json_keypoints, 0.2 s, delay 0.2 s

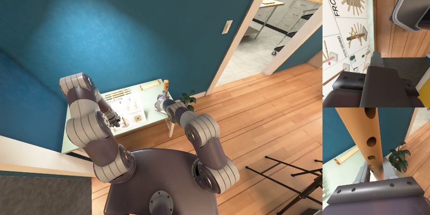R 659 18 197, 88 -15 -45, -16 -99 1, 37. L 346 368 169, 0 0 -100, -97 -24 0, 0. Base. Camera 15 8 927, 57 4 -82, 8 -100 0
{"right": {"points": [553.9, 36.0, 251.7, 664.1, 46.1, 197.1, 654.6, -10.5, 197.7]}, "left": {"points": [345.8, 368.6, 289.0, 336.0, 365.5, 169.0, 355.4, 370.4, 169.0]}, "base": [0.0, 0.0, 0.000]}

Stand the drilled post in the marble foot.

{"right": {"points": [554.0, 35.9, 242.7, 663.4, 41.5, 188.2, 655.6, -5.9, 188.8]}, "left": {"points": [345.7, 368.5, 289.0, 335.6, 365.5, 169.1, 355.4, 370.5, 169.0]}, "base": [-0.1, 0.1, 0.000]}
